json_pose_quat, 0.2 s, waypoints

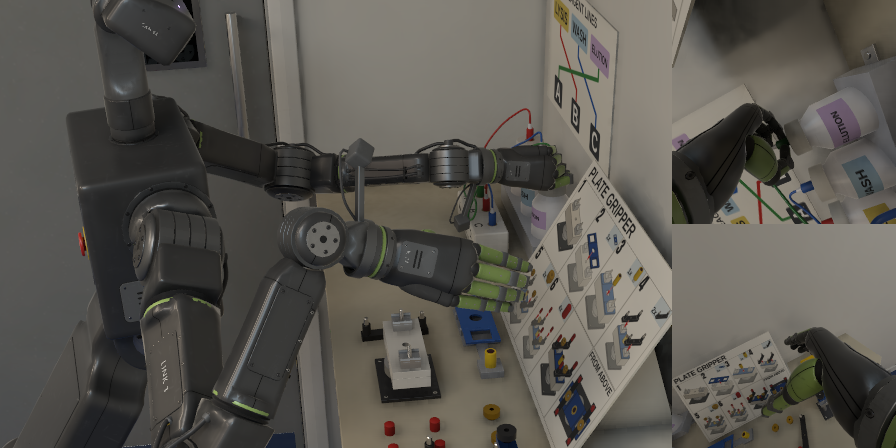R 371 -392 344, 67 51 -54, 64 -77 5, 96, tips 15 -12 123, 21 106 124, 4 106 125, -13 107 122, -28 104 102. L 756 157 162, 79 57 -22, -59 80 -3, 1, tips 18 -36 106, 19 -58 108, 7 -45 63, -11 -43 56, -22 -42 51. Base. Camera -58 -1398 967, 22 86 -46, 96 -28 -6
{"right": {"position": [0.371, -0.392, 0.344], "rotation": [0.141, -0.822, -0.307, -0.458], "gripper": 0.096, "thumb": [0.015, -0.012, 0.123], "index": [0.021, 0.106, 0.124], "middle": [0.004, 0.106, 0.125], "ring": [-0.013, 0.107, 0.122], "little": [-0.028, 0.104, 0.102]}, "left": {"position": [0.756, 0.157, 0.162], "rotation": [0.595, -0.252, 0.740, 0.184], "gripper": 0.001, "thumb": [0.018, -0.036, 0.106], "index": [0.019, -0.058, 0.108], "middle": [0.007, -0.045, 0.063], "ring": [-0.011, -0.043, 0.056], "little": [-0.022, -0.042, 0.051]}, "base": [0.000, 0.000, 0.000]}

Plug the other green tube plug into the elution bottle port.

{"right": {"position": [0.370, -0.392, 0.345], "rotation": [0.141, -0.822, -0.308, -0.459]}, "left": {"position": [0.756, 0.158, 0.160], "rotation": [0.595, -0.252, 0.739, 0.188], "thumb": [0.016, -0.034, 0.106], "index": [0.018, -0.060, 0.108], "middle": [0.007, -0.044, 0.063], "ring": [-0.010, -0.042, 0.056], "little": [-0.021, -0.041, 0.051]}}
